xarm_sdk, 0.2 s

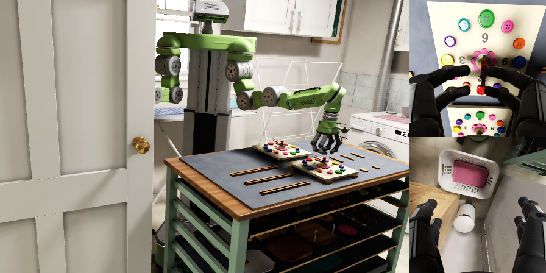R 478 -338 80, 0 0 -100, 49 87 0, 126, tips 18 -74 147, 18 74 147, -18 74 147, -18 -74 147. L 437 641 86, 0 1 -100, 71 -70 0, 21, tips 18 19 130, 18 -18 130, -18 -19 131, -18 19 131. Base. Camera 1900 460 522, -94 -22 -27, -24 97 6
right.set_servo_cartesian([477.9, -337.7, 79.8, -180.0, 0.1, 150.5])
right.set_gripper_position(850)
right.move_thumb(18.4, -73.9, 146.6)
right.move_index(18.4, 73.7, 146.7)
right.move_middle(-18.4, 73.7, 146.7)
right.move_ring(-18.4, -73.8, 146.6)
left.set_servo_cartesian([437.1, 640.6, 86.5, -179.9, -0.5, 45.5])
left.set_gripper_position(140)
left.move_thumb(17.9, 18.5, 130.0)
left.move_index(18.4, -18.2, 130.3)
left.move_middle(-18.4, -18.5, 130.6)
left.move_ring(-18.4, 18.8, 130.7)
base.move(0.0, 0.0, 0.0)

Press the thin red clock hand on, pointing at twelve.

right.set_servo_cartesian([477.0, -338.2, 79.9, -180.1, 0.1, 150.5])
right.move_thumb(18.4, -73.8, 146.7)
right.move_index(18.4, 73.6, 146.7)
right.move_middle(-18.4, 73.6, 146.7)
right.move_ring(-18.4, -73.7, 146.6)
left.set_servo_cartesian([381.3, 642.5, 111.4, -179.9, -0.3, 45.4])
left.set_gripper_position(301)
left.move_thumb(17.9, 31.5, 131.0)
left.move_index(18.4, -31.2, 130.3)
left.move_middle(-18.4, -30.5, 130.6)
left.move_ring(-18.4, 30.8, 130.6)
base.move(0.0, -0.1, 0.0)
